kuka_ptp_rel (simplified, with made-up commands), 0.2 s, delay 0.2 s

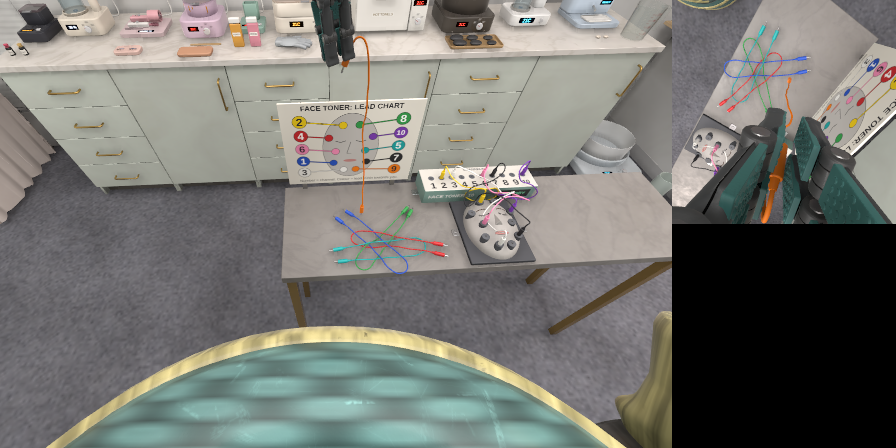R joints 139 18 55 98 129 80 -51, 696 -4 547, 5 -16 -99, 94 35 -1, 11. Torso joints 788. Base. Camera 124 -1 808, 60 0 -80, 0 -100 0

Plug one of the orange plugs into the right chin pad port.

PTP_REL {A1 0.04, A2 0.00, A3 0.02, A4 0.06, A5 0.00, A6 -0.01, A7 0.05}
GRIP(6.0)
